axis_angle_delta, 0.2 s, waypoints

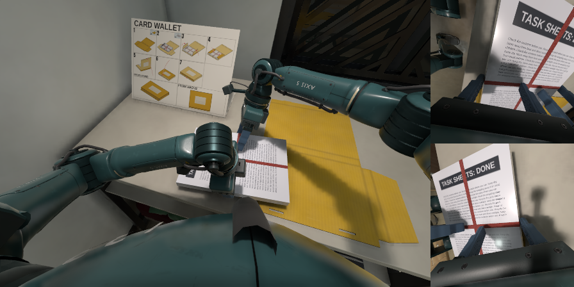R 502 -9 55, -26 21 -94, 96 2 -26, 75. L 358 7 52, 27 -18 -95, 96 0 27, 75. Base. Head 9 49. Camera 107 11 486, 64 10 -76, 15 -99 0

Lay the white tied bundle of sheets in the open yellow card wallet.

right position: -1.0 0.3 0.0; rotation: 0.02 0.92 0.40 2.3; gripper: 6.9
left position: 1.0 0.2 0.4; rotation: -0.09 -0.87 0.48 2.5; gripper: 7.0
base: 0.0 0.0 0.0
